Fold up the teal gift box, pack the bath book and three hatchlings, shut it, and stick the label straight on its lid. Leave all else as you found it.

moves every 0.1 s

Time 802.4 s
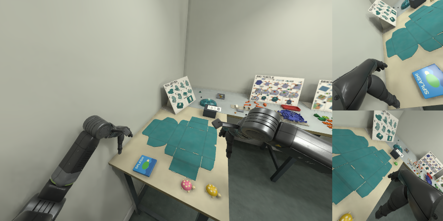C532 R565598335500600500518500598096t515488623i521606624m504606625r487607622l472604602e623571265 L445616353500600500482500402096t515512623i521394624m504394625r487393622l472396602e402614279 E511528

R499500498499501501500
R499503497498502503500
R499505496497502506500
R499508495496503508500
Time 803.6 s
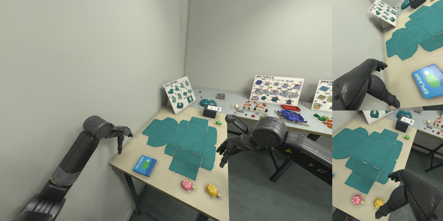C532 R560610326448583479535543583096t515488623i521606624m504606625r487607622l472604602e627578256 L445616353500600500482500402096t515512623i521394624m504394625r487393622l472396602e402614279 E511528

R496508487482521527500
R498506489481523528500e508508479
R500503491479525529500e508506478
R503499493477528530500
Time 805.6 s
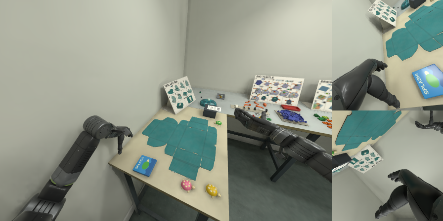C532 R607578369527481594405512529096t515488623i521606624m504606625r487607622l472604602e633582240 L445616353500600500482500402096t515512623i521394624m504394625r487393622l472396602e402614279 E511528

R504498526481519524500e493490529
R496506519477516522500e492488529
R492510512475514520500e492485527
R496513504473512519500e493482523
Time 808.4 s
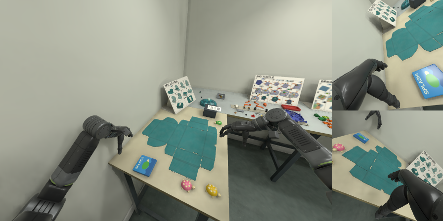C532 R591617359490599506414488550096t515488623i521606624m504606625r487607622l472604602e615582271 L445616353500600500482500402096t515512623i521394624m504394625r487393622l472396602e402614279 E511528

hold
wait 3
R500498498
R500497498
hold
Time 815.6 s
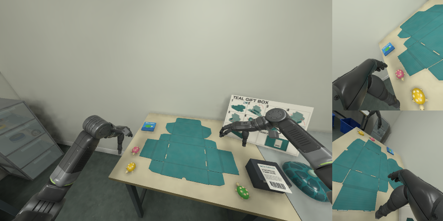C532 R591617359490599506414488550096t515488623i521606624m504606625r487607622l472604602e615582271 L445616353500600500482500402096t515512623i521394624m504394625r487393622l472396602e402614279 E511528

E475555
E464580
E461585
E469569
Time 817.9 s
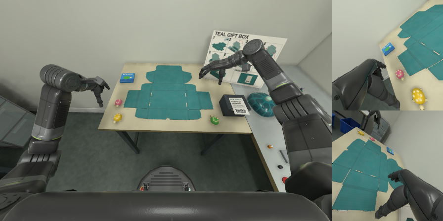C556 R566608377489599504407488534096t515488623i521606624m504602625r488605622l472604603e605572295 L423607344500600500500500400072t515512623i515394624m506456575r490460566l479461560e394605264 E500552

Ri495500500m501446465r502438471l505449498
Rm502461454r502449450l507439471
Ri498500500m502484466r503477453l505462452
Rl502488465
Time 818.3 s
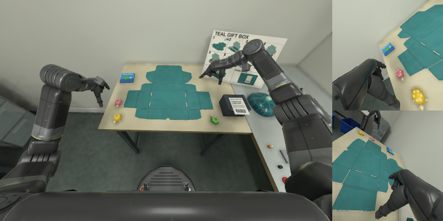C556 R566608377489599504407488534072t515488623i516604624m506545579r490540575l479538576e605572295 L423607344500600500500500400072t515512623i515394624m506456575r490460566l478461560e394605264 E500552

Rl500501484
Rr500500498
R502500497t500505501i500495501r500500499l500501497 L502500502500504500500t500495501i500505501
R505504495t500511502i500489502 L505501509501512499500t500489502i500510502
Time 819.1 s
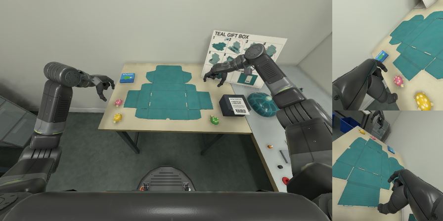C556 R569611374489599504407488535044t515505623i515585619m506543575r490540566l478539560e608575291 L427608351501600502473502404044t515495623i515415620m506456575r490460566l478461560e395603267 E500552

R504511496t501510484i500495491 L509502516502520498500t501490484i500505491
R503511497t500504491i500496494 L509502516502520498500t500496491i500504493
R502511498t499501497i499500500 L509501515502519499500t499498497i499500500
R502511498t499504500i500495499m500500499r500500499l501500499 L509502515502519499500t499495500i500505499m500500499r500500499l501500499
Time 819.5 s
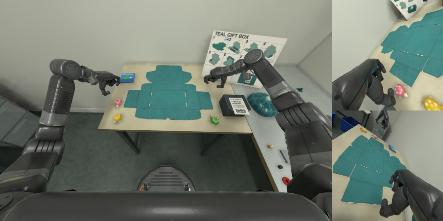C556 R570616373489599504407488535032t516514609i516578609m506543575r490540566l478539560e608577290 L431609358504600503446505416032t516486609i516421609m506456575r490460566l478461560e397601273 E500552

R501511498t500502498i500499499m500501500l501500500 L509502515502519499500t500498498i500502499m500501500l501500500
R501511498t500504499i500497499m500500499 L509502516502520498500t500496499i500503499m500500499l500500499
R500511498t501500498i500501499m500500501 L509503516502520498500t501490496i501509496m500500497r500500497l500500498
R501511499500501500500 L509504516502519498500t501500499i500499499m500500501r500500501l500500501
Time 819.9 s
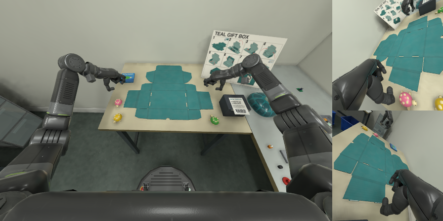C556 R570621373489599504407488535027t516518607i516576608m506543574r490540566l479539559e608579289 L434611365508600504425508434023t516479607i517427607m506456573r490460565l479461559e401597281 E500552

R500510499 L509505516502519499500m500500501l500500501
R500510499 L508507516503519499500
R500510499m500500499 L508514515503519499500
R500511499 L507525513502517499500
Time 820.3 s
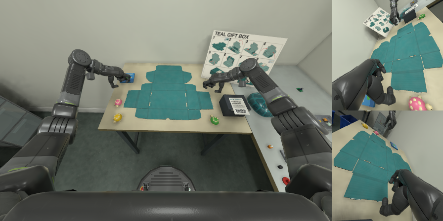C556 R571626373489599504407488536028t516517607i516577607m506543575r490540566l479539559e607581289 L438614372511599504410511457027t517482607i516423607m506456574r490460566l479461560e407592290 E500552

R500510499 L505535509501512499500
R500510499 L501541504501506500500
R500507499 L499535500
L499518499
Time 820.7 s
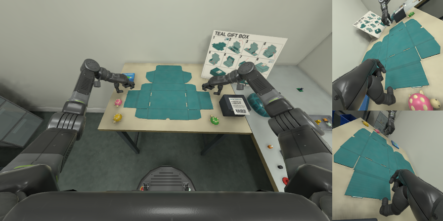C556 R571631373489599504407488536028t516517607i516577607m506543574r490540566l479539559e606583289 L439630375512599504406512468028t517482607i516423607m506456574r490460566l479461560e412593292 E500552

R500500499
L500498499
hold
hold
hold
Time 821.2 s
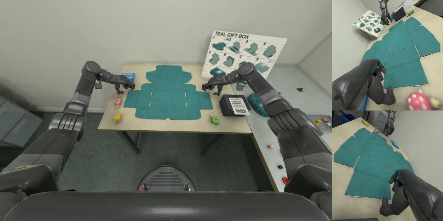C556 R571631373489599504407488536028t516517607i516577607m506543574r490540566l479539559e606583289 L439631375511599504406512468028t517482607i516423607m506456574r490460566l479461560e412593292 E500552

L499498499
L499497498
hold
hold
hold
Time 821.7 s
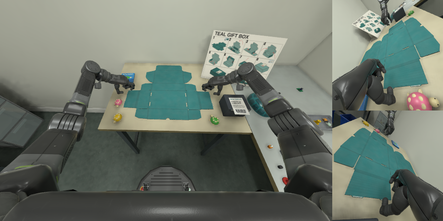C556 R571631373489599504407488536028t516517607i516577607m506543574r490540566l479539559e606583289 L439630375511599504406512468028t517482607i516423607m506456574r490460566l479461560e412593292 E500552

R499509496 L501510496
R498519494 L501519494
R497521494 L501522494
R498515497 L501515497
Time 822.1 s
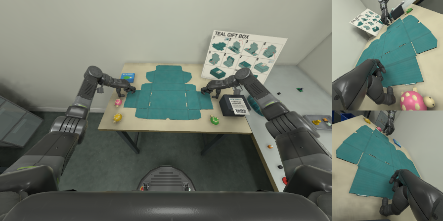C556 R570638371489599504407488536028t516517607i516577607m506543574r490540566l479539559e605586288 L439637373511599504406512468028t517482607i516423607m506456574r490460566l479461560e413596290 E500552

R499511498 L501512498
R499509499 L500509499
R499505499 L500505499
Lt499501500
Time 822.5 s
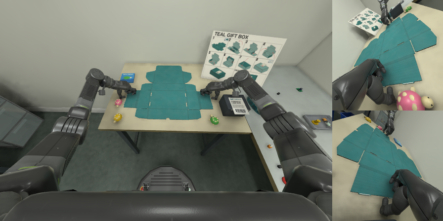C556 R570640372489599504407488536028t516517606i516577607m506543574r490540566l479539559e604587289 L440640374511599505406512468027t516482606i516423607m506456574r490460566l479461560e413597291 E500552

hold
hold
R496502499 L502501500
R494501499 L504500499t500501500
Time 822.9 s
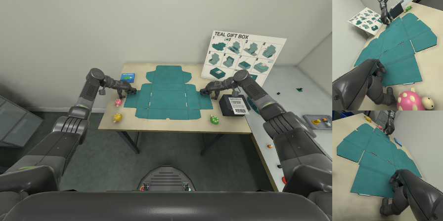C556 R569640372490599504407489536028t516517607i516577607m506543574r490540566l479539559e604587289 L440640374511599504406512468028t516483606i516423607m506456574r490460566l479461560e414596291 E500552

R492501500e500499500 L506500499t500501500
R492500499 L507499499
R495497498 L505496499
R496494498t500501500 L504493499
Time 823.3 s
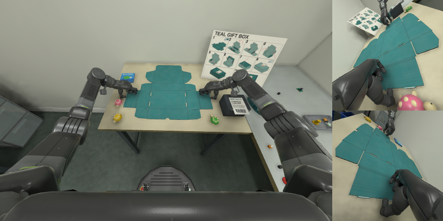C556 R568640371490599504407489536030t515515607i516577607m506543574r490540566l479539559e604586288 L442639373511599504406511468030t515485607i516423607m506456574r490460566l479461560e414597290 E500552

R496489499 L503489499
R495486499t501502499 L503486498t502498499
R493484499t502503498 L505484498
R492483499 L507483499t502497499
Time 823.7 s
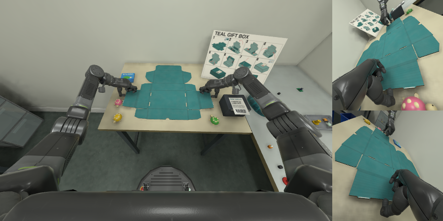C556 R568635371489599504407489536030t515515608i516577607m506543574r490540566l479539559e606585288 L442634373511599504406512468030t515485607i516423607m506456574r490460566l479461560e413596290 E500552

R490482499t502504498 L510482499
R487482499t502504498 L512483499t502496498
R484483499 L514484499t502496498
R482485500t503503498 L517485499
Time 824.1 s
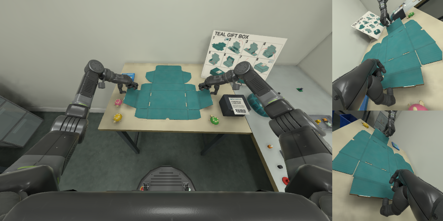C556 R564628372489599504407489536028t515517606i516577607m506543574r490540566l479539559e607583288 L445627373511599504406512468029t516484607i516423607m506456574r490460566l479461560e413595291 E500552

R479491500500500501500 L520491499500499499500
R477498500500502501500 L522498499500498499500
R474504500500504501500 L524504500499496499500t502497499
R472509501500506501500t501500500 L527508501499494499500
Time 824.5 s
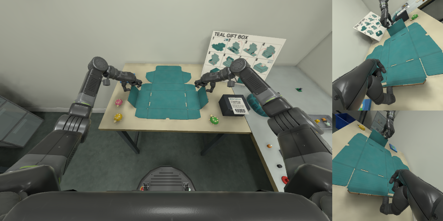C556 R557623374489599506409488539024t516521605i516577607m506543574r490540566l479539559e606583291 L453623375511599505407512464025t517480605i516423607m506456574r490460566l479461560e415596294 E500552

R472511502499508500500 L529510502499492499500t502500500
R472513503499509500500t501496502e497505500 L528512502499491500500t501502501
R474515503499509501500t501494502 L526514503499490500500t500505502
R479513503499508501500t500492503 L522511503500491499500t499506502
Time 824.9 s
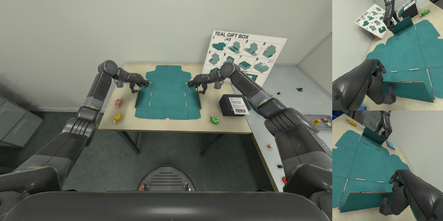C556 R546627373490599505414488550028t517517606i516577607m506543574r490540566l479539559e604584290 L463626374510599505413511452027t518482606i516423607m506456574r490460566l479461560e419600290 E500552

R492494501501502501500 L507494501501498499500t499504501
R510484499501496500500t500498500 L490484499501505499500
R518478506501494501500 L482477507501506499500t499501500
R516477517t499500499 L484477518
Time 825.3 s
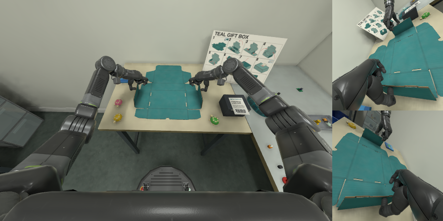C556 R549621376489599506412487547030t517515607i516577607m506543574r490540566l479539559e604582291 L460620377511599506411513456030t516484607i516423607m506456574r490460566l479461560e419597293 E500552

R512485530501503501500 L487485531500497499500
R511495539501509502500t499501499 L490496539501491498500
R509503543502513502500 L492503543502487497500t500499499
R509504541502514502500t500501500 L492504541503486497500
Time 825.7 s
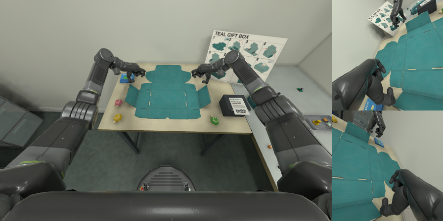C556 R554620391487599509420484557029t516517607i516577607m506543574r490540566l479539559e595578298 L456619393514599508418516445029t516483607i516423607m506456574r490460566l479461560e424587301 E500552

R506502526502510501500 L495502526502490499500t500499500
hold
hold
hold
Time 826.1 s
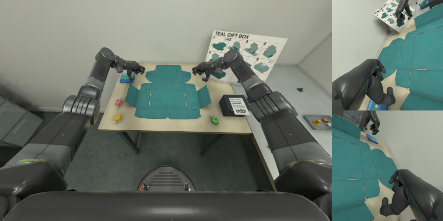C556 R555620396487599511423483562028t516517607i516577607m506543574r490540566l479539559e590576301 L456619397514599510421517441028t516483607i516423607m506456574r490460566l479461560e427582304 E500552

hold
hold
hold
R499499499 L500499499
R499499499
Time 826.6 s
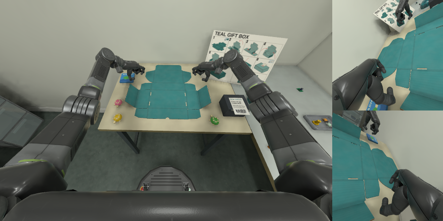C556 R555620396487599511423483562028t516517607i516577607m506543574r490540566l479539559e590577301 L455620397513599510421517441028t516483607i516423607m506456574r490460566l479461560e427582304 E500552

hold
hold
R498508507500506500500 L500510506500494500500
R497519514500510500500 L499520513500489500500
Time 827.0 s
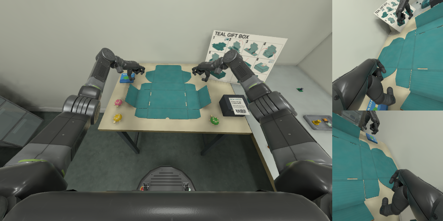C556 R555621397487599511425483564028t516517607i516577607m506543574r490540566l479539559e589577302 L455621399513599511423517439028t516483607i516423607m506456574r490460566l479461560e428582304 E500552

R497527511500508500500 L499527510500491500500
R499528504 L499527503
R500524496 L500524495
R499517490 L500517490
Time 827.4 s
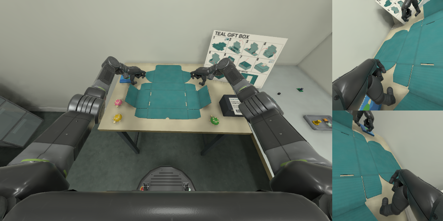C556 R554633400488599512430483569028t516517607i516577607m506543574r490540566l479539559e583580303 L455632401513599511428517433028t516483607i516423607m506456574r490460566l479461560e431583304 E500552

R500507484e520512487 L499508484
R500502479e528511483 L499502479
R500499474 L499499474
R499499471 L499499471
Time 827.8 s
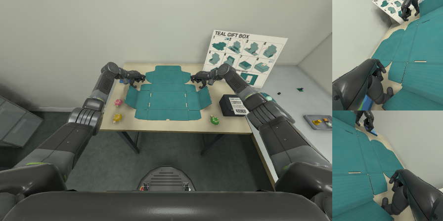C556 R554635393488599512430483569028t516517607i516577607m506543574r490540566l479539559e593584296 L455634394512599512428517433028t516483607i516423607m506456574r490460566l479461560e425594297 E500552

R499499470 L499499470
R499499470 L500499470500500499500
R499499470 L500499471
R499500471 L499500471
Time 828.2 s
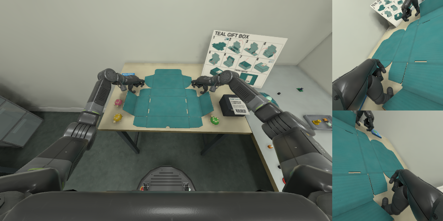C556 R554635381488599512430483569028t516517607i516577607m506543574r490540566l479539559e605587287 L455634382512598513428518433028t516483607i516423607m506456574r490460566l479461560e418604286 E500552

R499499474 L499500474
R499499479 L500499480
R499499488 L500499489
hold
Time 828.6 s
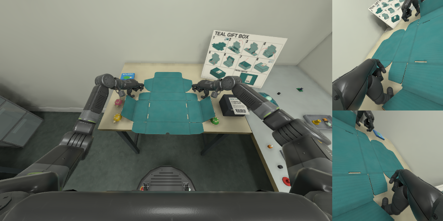C556 R554635373488599512430483569028t516517607i516577607m506543574r490540566l479539559e610588282 L455634374512598512428518433028t516483607i516423607m506456574r490460566l479461560e415608280 E500552

hold
hold
R500498499
hold
hold
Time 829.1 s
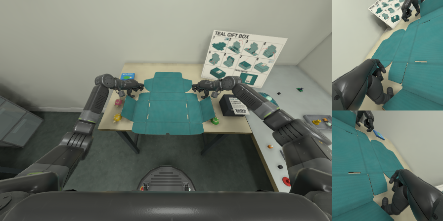C556 R554635373488599512430483569028t516517607i516577607m506543574r490540566l479539559e610588281 L455635374513598512428517433028t516483607i516423607m506456574r490460566l479461560e415608280 E500552

R500498499 L499498499
hold
R500498499
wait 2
R500499495 L500499495
R499499492500499500500 L501499492500501500500
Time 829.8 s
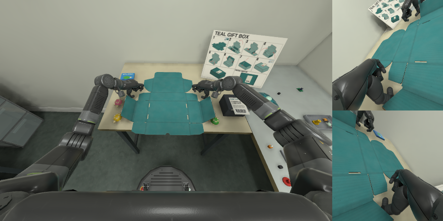C556 R554635371488599512430483569028t516517607i516577607m506543574r490540566l479539559e611588281 L455634373513598512428517433028t516483607i516423607m506456574r490460566l479461560e414608279 E500552

R496499497499493499500 L504500496499507501500
R493499504499486498500 L508499502499514502500
R491501508498482498500 L510500506499518502500
R491503505498482498500 L509504503498518502500
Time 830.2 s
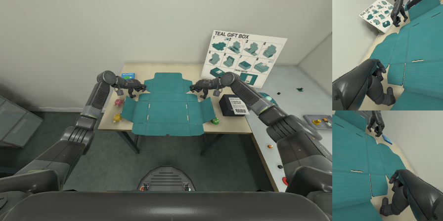C556 R551636373488599507417486554028t516517607i516577607m506543574r490540566l479539559e607588285 L458635374512599508416515448028t516483607i516423607m506456574r490460566l479461560e416605284 E500552

R492505500499481498500 L507505499499518502500
R494506497500482499500 L505507496499517501500
R495508496500487499500 L504508496500512501500
R496509497500493499500 L503508497500507500500
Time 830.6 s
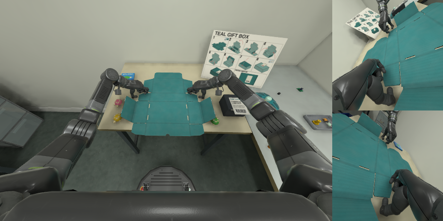C556 R548639372488599505407488535028t516517607i516577607m506543574r490540566l479539559e600588290 L460639373511599505407512466028t516483607i516423607m506456574r490460566l479461560e419601289 E500552

R495506498e495499504 L504505498
R495501499 L505501499
R495500499 L506500499
R494500499 L505499499
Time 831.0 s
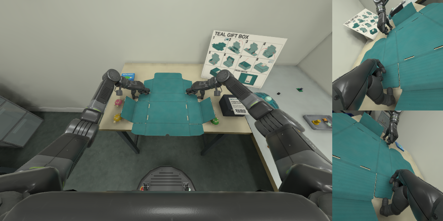C556 R547640372489599504407488534029t516516607i516577607m506543574r490540566l479539559e598588292 L462640373512599504406512467029t515484607i516423607m506456574r490460566l479461560e421601290 E500552

R495497499 L505496499
R496493499t501501499 L504493499t501499499
R496488499t501502499 L504489500
R494485499 L504485499t502497498
